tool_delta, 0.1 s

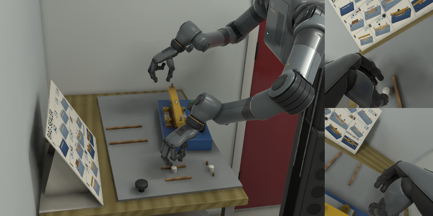R 18 632 1583, 0 100 0, -100 0 -4, 34, tips 16 22 124, 26 72 125, 6 72 125, -13 40 67. L 67 778 1199, 1 100 0, 88 -1 48, 29, tips 17 -24 124, 26 -70 125, 6 -69 124, -13 -40 67. Base. Camera 840, 1 44 90, 100 -3 0

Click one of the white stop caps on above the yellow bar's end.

R501499500500500500501t500500500i500501500m500501500r500500500 L500500500500500500499t500501500i500501500m500500500r500500500 B500500500
